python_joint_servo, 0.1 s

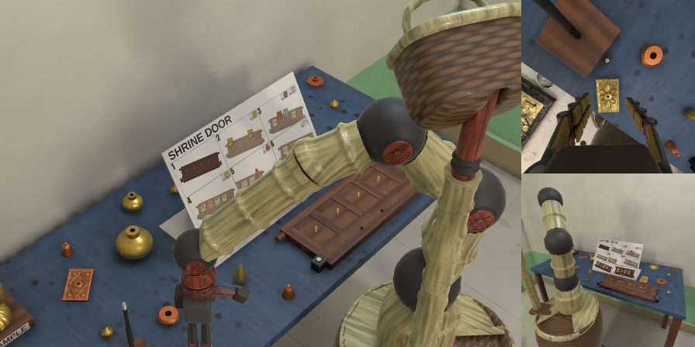R joints -36 -12 46 101 0 46 7, 384 256 64, -1 0 -100, 47 -88 0, 72. Torso joints 94. Base. Camera -198 1003 1422, 38 -62 -69, -85 -52 1
arm.servo_j([-0.623, -0.208, 0.801, 1.761, 0.005, 0.795, 0.126])
arm.gripper.move(0.072)
torso.move(0.094)
base.move(0.000, 0.000, 0.000)

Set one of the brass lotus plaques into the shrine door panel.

arm.servo_j([-0.622, -0.206, 0.805, 1.761, 0.009, 0.786, 0.123])
